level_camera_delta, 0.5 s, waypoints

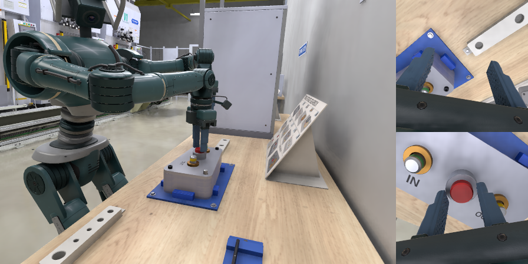R 13 224 728, 0 100 0, 47 0 -88, 38. L 24 144 962, 0 100 -1, 92 0 40, 70. Base. Camera 338, 1 24 97, 100 -3 0

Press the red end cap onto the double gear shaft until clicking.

R472439479501500500500 L500500500501500501500 B500500500
